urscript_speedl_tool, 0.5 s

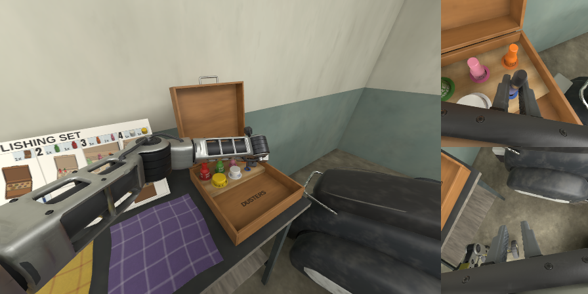R 404 184 113, 8 94 34, 97 1 -25, 22. L 122 369 526, 6 71 70, 100 0 -8, 15. Base. Head 15 30. Camera 453, 0 50 86, 100 0 0

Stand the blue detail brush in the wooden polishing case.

speedl(in_tool([0.000, 0.000, 0.000, 0.00, 0.00, 0.00]), a=5) # right
rq_move(205) # right
speedl(in_tool([-0.025, -0.002, 0.024, 0.00, 0.00, 0.00]), a=5) # left
rq_move(255) # left
set_base([0.000, 0.000, 0.000])
set_head([0.00, 0.00])
